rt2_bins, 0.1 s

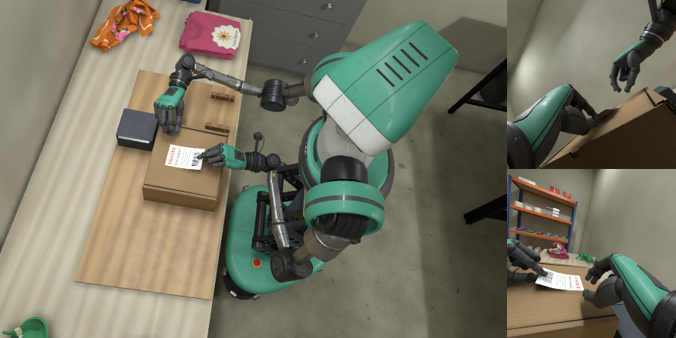R 515 -69 160, -18 68 -71, 42 71 57, 16, tips 15 31 124, 23 63 125, 6 63 126, -10 40 66, -22 39 60. L 410 0 142, 87 18 -46, -46 -6 -88, 0, tips 16 -38 124, 17 -51 125, 6 -45 65, -10 -42 58, -22 -41 53. Base. Camera 394 569 1242, -12 -45 -88, -98 -11 19

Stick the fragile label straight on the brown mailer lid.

0 126 138 127 128 128 128 212 128 128 128 128 128 128 128 128 128 128 128 128 128 128 128 128 128 128 128 128 128 255 128 128 128 128 128 128 128 128 128 128 128 128 128 128 128 128 128 128
